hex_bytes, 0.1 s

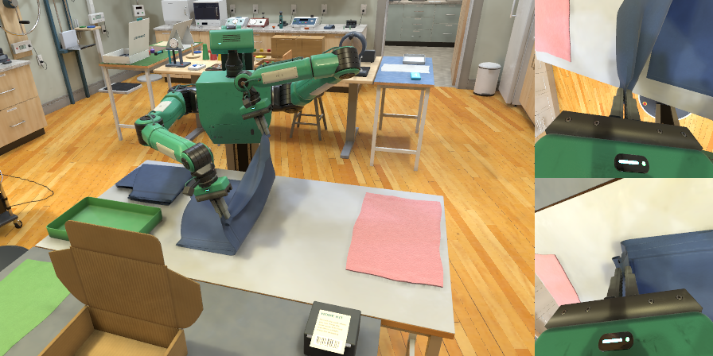R -160 722 1106, 33 94 -10, -89 35 28, 6. L -29 603 1504, 33 94 -11, -90 35 28, 4. Base. Camera 854, -2 47 88, 100 3 0

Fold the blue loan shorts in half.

80284C80381A7FA803EF17FF87B8038217FE800FFF800800800
